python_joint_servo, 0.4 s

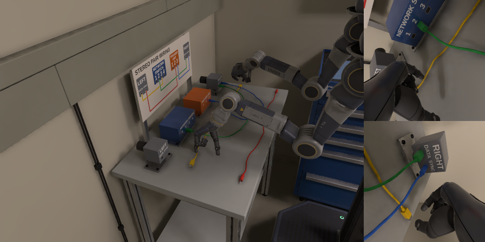R joints 9 26 4 77 -24 -58 -23, 587 -405 54, 0 -59 -81, 100 1 -1, 10, tips 15 29 125, 15 64 126, 6 43 74, -10 40 66, -21 39 60. L joints -19 24 16 83 -24 -78 -8, 542 221 29, -15 34 -93, -99 0 17, 56, tips 15 2 125, 16 -95 126, 6 -44 74, -10 -40 66, -21 -39 59. Torso joints 651. Base. Camera 206 966 736, 42 -72 -56, -89 -45 -9
right.servo_j([0.165, 0.455, 0.072, 1.350, -0.410, -1.017, -0.396])
right.gripper.move(0.010)
right.move_thumb(0.015, 0.029, 0.125)
right.move_index(0.015, 0.064, 0.126)
right.move_middle(0.006, 0.043, 0.074)
right.move_ring(-0.010, 0.040, 0.066)
right.move_little(-0.021, 0.039, 0.060)
left.servo_j([-0.325, 0.425, 0.286, 1.454, -0.419, -1.365, -0.132])
left.gripper.move(0.056)
left.move_thumb(0.015, 0.002, 0.125)
left.move_index(0.016, -0.095, 0.126)
left.move_middle(0.006, -0.044, 0.074)
left.move_ring(-0.010, -0.040, 0.066)
left.move_little(-0.021, -0.039, 0.059)
torso.move(0.651)
base.move(0.000, 0.000, 0.000)

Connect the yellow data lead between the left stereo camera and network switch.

right.gripper.move(0.009)
right.move_index(0.015, 0.064, 0.125)
left.servo_j([-0.255, 0.428, 0.243, 1.444, -0.469, -1.190, -0.289])
left.gripper.move(0.057)
left.move_index(0.015, -0.096, 0.126)
left.move_middle(0.006, -0.043, 0.074)
left.move_ring(-0.010, -0.040, 0.065)
